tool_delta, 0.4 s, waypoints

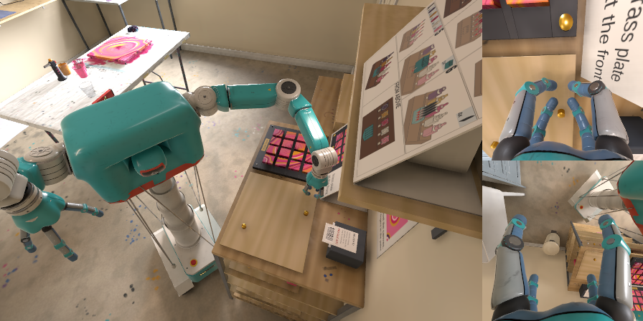R -422 513 237, 0 100 1, 83 -1 56, 126, tips 0 -73 123, 72 0 123, 0 72 123, -72 0 123. L 264 872 555, 0 100 1, 92 -1 39, 27, tips 0 20 123, 21 0 123, 0 -20 123, -20 0 123. Base. Camera 1781, -3 76 64, 100 4 0

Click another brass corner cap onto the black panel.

R500500500 L442437510501500538501t500500500i500500500m500500500r500500500 B500500500
